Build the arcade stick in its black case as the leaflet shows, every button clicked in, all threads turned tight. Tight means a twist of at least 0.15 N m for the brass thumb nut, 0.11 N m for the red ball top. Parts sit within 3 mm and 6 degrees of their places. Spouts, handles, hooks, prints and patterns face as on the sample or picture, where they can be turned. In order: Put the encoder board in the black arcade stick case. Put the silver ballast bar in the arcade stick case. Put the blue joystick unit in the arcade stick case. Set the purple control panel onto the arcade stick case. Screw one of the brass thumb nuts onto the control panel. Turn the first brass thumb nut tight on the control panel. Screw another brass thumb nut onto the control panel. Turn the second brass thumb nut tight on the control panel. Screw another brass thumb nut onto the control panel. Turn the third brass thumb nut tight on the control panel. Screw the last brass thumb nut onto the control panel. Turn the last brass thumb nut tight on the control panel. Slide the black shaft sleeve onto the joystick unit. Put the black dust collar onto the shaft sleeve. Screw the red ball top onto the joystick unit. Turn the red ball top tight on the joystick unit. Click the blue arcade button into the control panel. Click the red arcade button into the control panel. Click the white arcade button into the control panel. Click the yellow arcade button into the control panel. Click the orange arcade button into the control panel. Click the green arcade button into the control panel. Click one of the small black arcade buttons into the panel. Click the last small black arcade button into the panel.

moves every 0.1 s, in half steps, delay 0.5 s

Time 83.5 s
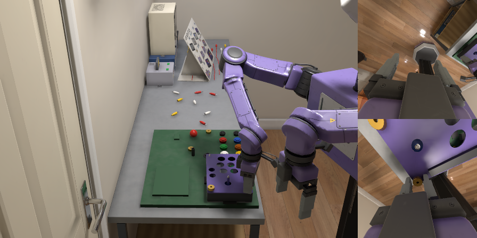C529 R555728530500600500521500598032e546639606 L565671445500600500469500595094e645603422

R500500500500344500500e499536510
R500500500500344500500
R500500500500342500500e501536508
R500500500500342500500
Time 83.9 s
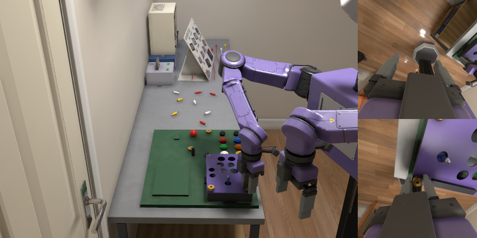C529 R555729530500600500442500581032e545645608 L565671445500600500469500595094e645603422

R500500500500342500500e501532508
R500500500500344500500
R500500500500344500500e502532510
R500500500500344500500
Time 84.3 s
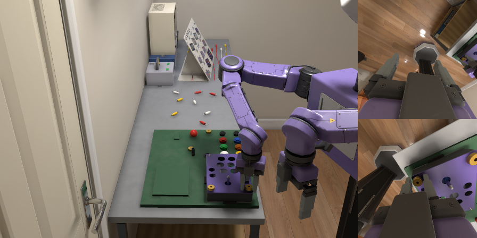C529 R555729530500600500400500508032e545650610 L565671445500600500469500595094e645603422

R500500500500344500500e503534505
R500500500500344500500
R500500500500344500500e503530508
R500500500500344500500
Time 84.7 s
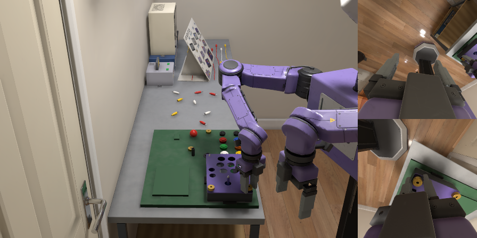C529 R555729530500600500438500421032e545654611 L565671445500600500469500595094e645603422

R500500500500344500500e503526508
R500500500500344500500
R500500500500352500500e505528507
R500500500500390500500
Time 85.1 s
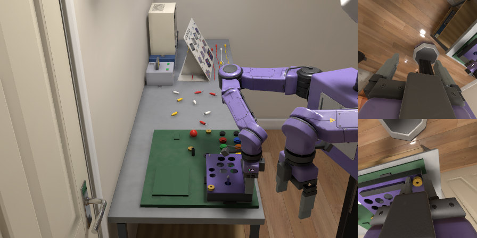C529 R555729530500600500509500400032e546659612 L565671445500600500469500595094e645603422

hold
hold
hold
hold
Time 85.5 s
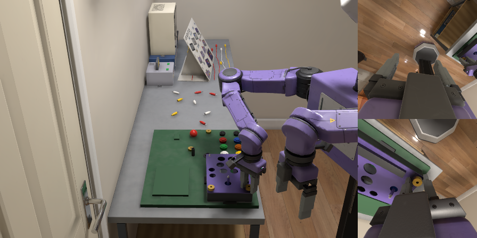C529 R555729530500600500586500450032e546663612 L565671445500600500469500595094e645603422

hold
R500500500500546500468
R500500500500590500500e497486500
R500500500500626500500
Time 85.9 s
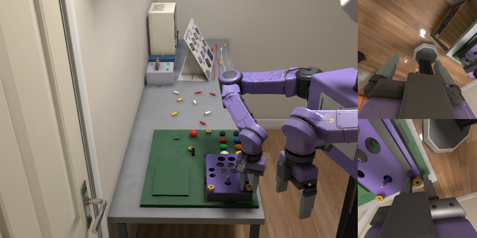C529 R555729530500600500594500466032e546665613 L565671445500600500469500595094e645603422

R502500501500640500500e497478497
R500500500500646500500
R502500501500648500500e497474497
R502500501500648500500e498480496
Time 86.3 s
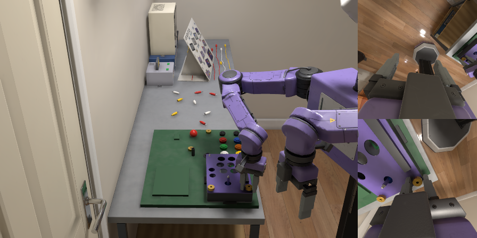C529 R555729530500600500581500441032e546664613 L565671445500600500469500595094e645603422

R503500500500648500500
R503500500500648500500e497474495
R501500498500648500500e497476495
R501500498500648500500
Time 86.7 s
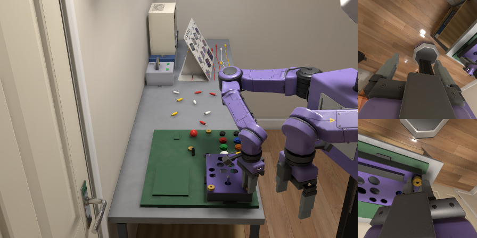C529 R555729530500600500524500403024e546659612 L565671445500600500469500595094e645603422

R501500498500648500500e498474493
R501500498500646500500
R501500498502646501500e498476490
R501500498502648501500
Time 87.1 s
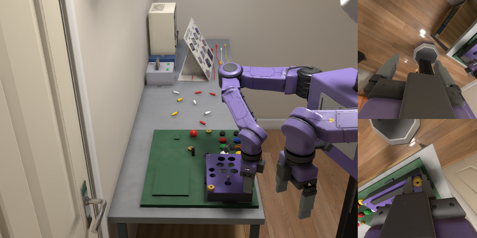C529 R555729530500600500445500416024e545656611 L565671445500600500469500595094e645603422

R501500498500648500500e500474494
R501500498500648500500
R500500500500648500500e501472490
R500500500500648500500
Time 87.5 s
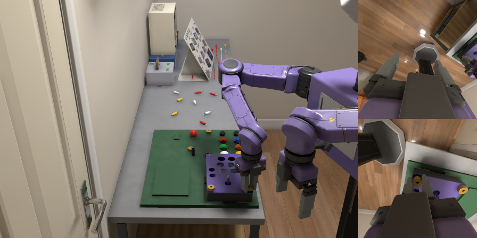C529 R555729530500600500402500483024e545651610 L565671445500600500469500595094e645603422

R500500500500648500500e502472489
R500500500500648500500e502472489
R500500500502648501500e502472486
R500500500502648501500
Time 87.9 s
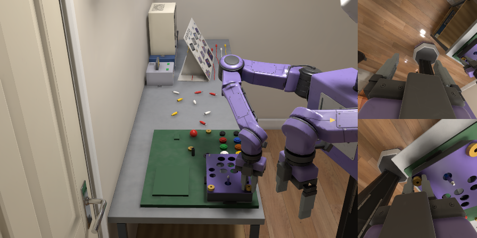C529 R555729530500600500427500568024e545646609 L565671445500600500469500595094e645603422

R500500500500640500500e504468483
R500500500500602500500
R500500500502558501500
hold
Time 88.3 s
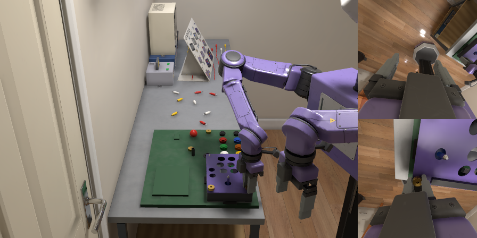C529 R555729530500600500490500599024e545642607 L565671445500600500469500595094e645603422

hold
R499500502500502500500
hold
hold
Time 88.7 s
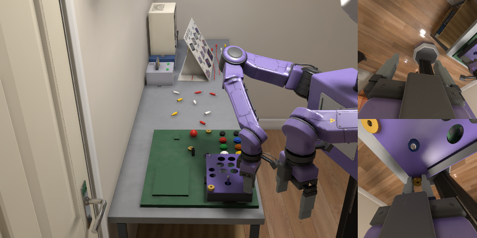C529 R555729530500600500550500587024e546637605 L565671445500600500469500595094e645603422

hold
R500500500500452500510e498516506
R500500500500404500508
R500500500500368500500e495534515
R500498500500354500500
R500500500500348500500e497538513
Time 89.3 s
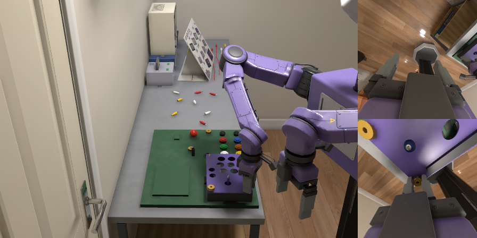C529 R555729530500600500553500585024e546637605 L565671444500600500469500595094e645603422

R500500500500346500500
R500500500500346500500e498536514
R500500500500346500500
R500500500500346500500e500534513
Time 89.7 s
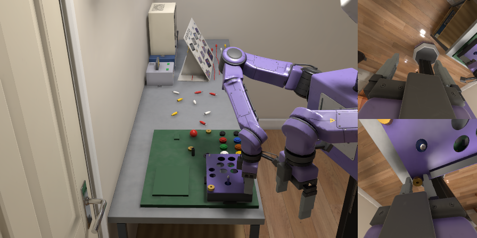C529 R555729530500600500506500600032e545641607 L565671445500600500469500595094e645603422

R500500500500346500500
R500500500500346500500e501534508
R500500500500346500500
R500500500500346500500e501532508
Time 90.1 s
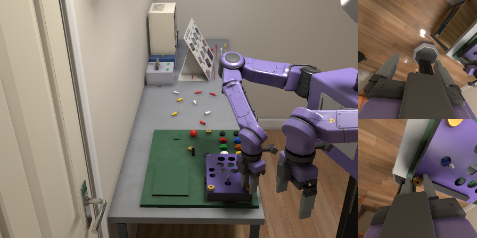C529 R555729530500600500429500570032e545647609 L565671445500600500469500595094e645603422

R500500500500346500500
R500500500500346500500e502530507
R500500500500346500500
R500500500500346500500e502528510
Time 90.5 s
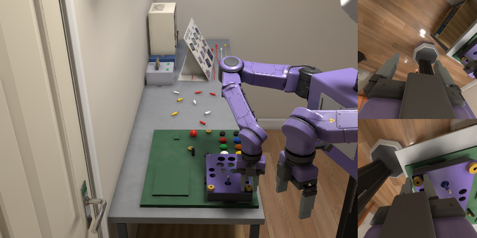C529 R555729530500600500400500492032e545652610 L565671445500600500469500595094e645603422

R500500500500346500500
R500500500500346500500e503530505
R500500500500346500500
R500500500500346500500e505532507
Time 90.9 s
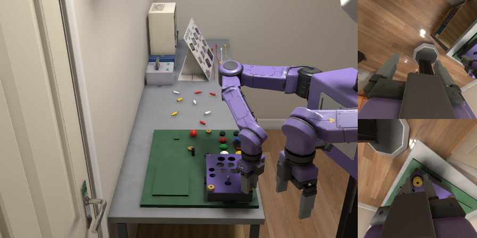C529 R555729530500600500441500420032e545656611 L565671445500600500469500595094e645603422

R500500500500346500500
R500500500498346499500e506530508
R500500500500352500500
R500500500500392500500
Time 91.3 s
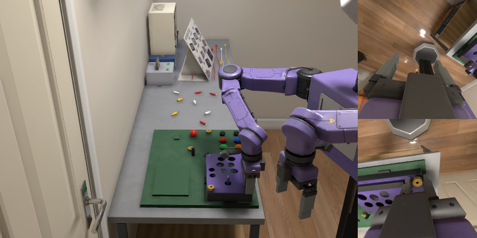C529 R555729530500600500522500402032e546660612 L565671445500600500469500595094e645603422

R500500500500438500500
hold
hold
hold
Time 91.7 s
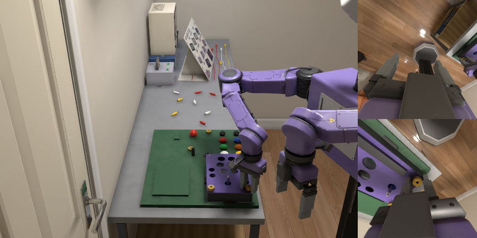C529 R555729530500600500588500452032e546665613 L565671445500600500469500595094e645603422

hold
hold
R502500501500548500468e500500503
R502500501500596500500
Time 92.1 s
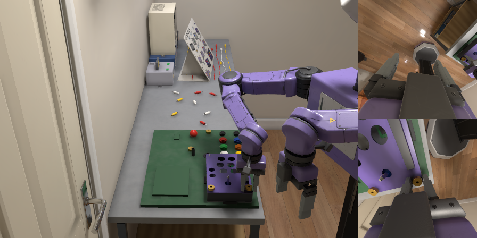C529 R555729530500600500599500487032e547665613 L565671445500600500469500595094e645603422

R502500501500634500500e497484500
R502500501500648500500
R502500501500652500500e497478497
R502500501500654500500
R502500501500654500500e497474497
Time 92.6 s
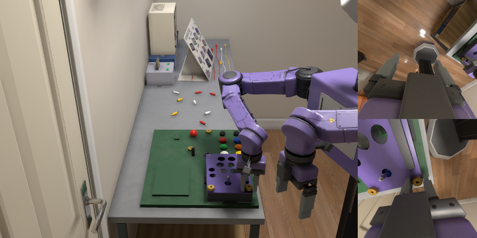C529 R555729530500600500595500468022e547665613 L565671445500600500469500595094e645603422

R502500501500654500500
R503500500500654500500e497474495
R503500500500654500500
R501500498502654501500e495476493
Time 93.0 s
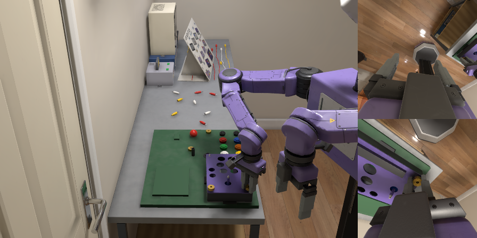C529 R555729530500600500540500409022e546661612 L565671445500600500469500595094e645603422

R501500498502654501500
R501500498502654501500e497474495
R501500498500654500500
R501500498500654500500e499476492
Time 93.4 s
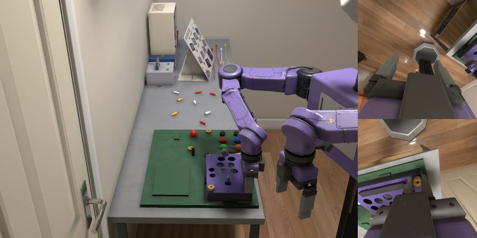C529 R555729530500600500467500405022e545656612 L565671445500600500469500595094e645603422

R501500498500654500500
R501500498500654500500e501474490
R501500498500654500500
R500500500500656500500e501472490
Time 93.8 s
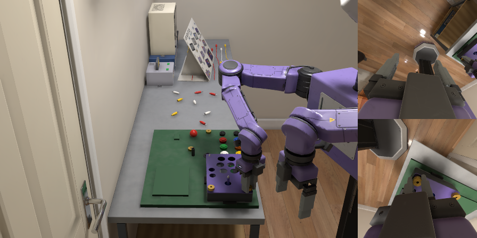C529 R555729530500600500407500463022e545652610 L565671445500600500469500595094e645602422

R500500500502656501500
R500500500502654501500e500470487
R500500500502654501500
R500500500502654501500e502470486
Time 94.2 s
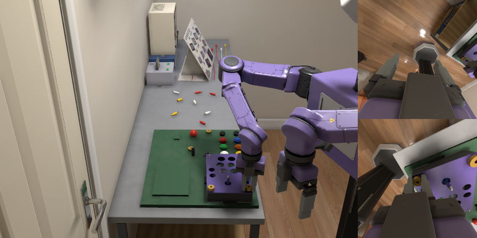C529 R555729530500600500411500545022e545647609 L565671445500600500469500595094e645603422

R500500500500646500500
R500500500500608500500
hold
hold
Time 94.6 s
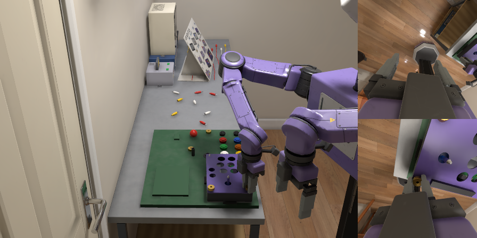C529 R555729530500600500476500597022e545642607 L565671445500600500469500595094e645603422

hold
hold
hold
R499500502500454500510e499516504
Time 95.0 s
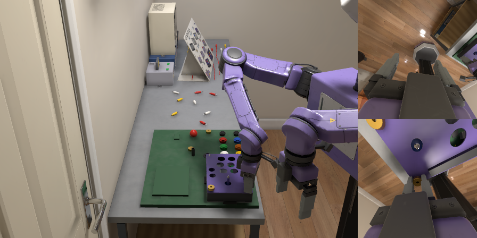C529 R555729530500600500547500588022e546638605 L565671445500600500469500595094e645603422

R499500502500406500500e498526509
R500500500500368500500e497534513
R500500500500352500500
R500500500500348500500e497534516
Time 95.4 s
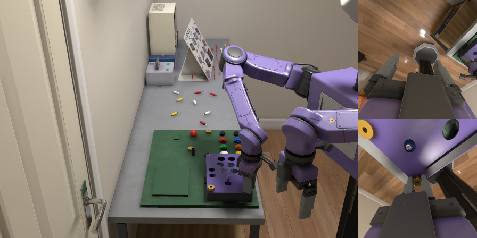C529 R555729530500600500553500585022e546637605 L565671445500600500469500595094e645603422

R500500500500346500500
R500500500500346500500e498536514
R500500500500346500500
R500500500500346500500e500534513
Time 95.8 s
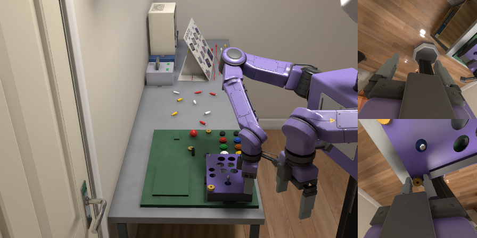C529 R555729530500600500506500600032e545642607 L565671445500600500469500595094e645603422

R500500500500346500500
R500500500500346500500e500532506
R500500500500346500500
R500500500500346500500e501532511
